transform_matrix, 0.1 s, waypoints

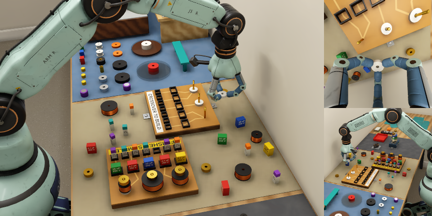R 574 67 79, 0 0 -100, 82 58 0, 23, tips 0 -20 132, 16 9 132, -17 9 132. Base. Camera 224 -832 809, 14 77 -63, 98 -21 -5
matrix: -0.578 0.816 -0.004 0.574 0.816 0.578 -0.001 0.067 0.001 -0.004 -1.000 0.079; gripper: 0.023; thumb: 0.000 -0.020 0.132; index: 0.016 0.009 0.132; middle: -0.017 0.009 0.132
base: 0.000 0.000 0.000

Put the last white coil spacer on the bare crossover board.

matrix: -0.692 0.722 -0.012 0.547 0.722 0.692 -0.002 0.058 0.007 -0.011 -1.000 0.080; gripper: 0.009; thumb: 0.000 -0.017 0.131; index: 0.012 0.007 0.130; middle: -0.012 0.007 0.130
base: 0.001 0.000 0.000
